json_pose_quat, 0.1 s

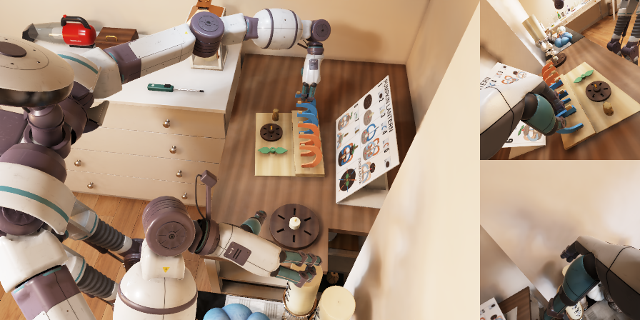R 635 -257 525, 53 53 -66, 69 -72 -2, 119, tips 21 -14 152, 30 130 154, 6 130 155. L 781 583 140, 0 1 -100, 1 100 1, 1, tips 22 -47 153, 33 -69 154, 9 -68 154. Base. Camera 574 -627 1253, -4 62 -79, 100 3 -3
{"right": {"position": [0.635, -0.257, 0.525], "rotation": [0.163, -0.847, -0.336, -0.378], "gripper": 0.119, "thumb": [0.021, -0.014, 0.152], "index": [0.030, 0.130, 0.154], "middle": [0.006, 0.130, 0.155]}, "left": {"position": [0.781, 0.583, 0.140], "rotation": [0.001, -0.003, -1.000, -0.006], "gripper": 0.001, "thumb": [0.022, -0.047, 0.153], "index": [0.033, -0.069, 0.154], "middle": [0.009, -0.068, 0.154]}, "base": [0.000, 0.000, 0.000]}

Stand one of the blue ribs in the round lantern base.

{"left": {"position": [0.781, 0.583, 0.141], "gripper": 0.000, "thumb": [0.023, -0.058, 0.149], "index": [0.032, -0.063, 0.153], "middle": [0.009, -0.064, 0.152]}}
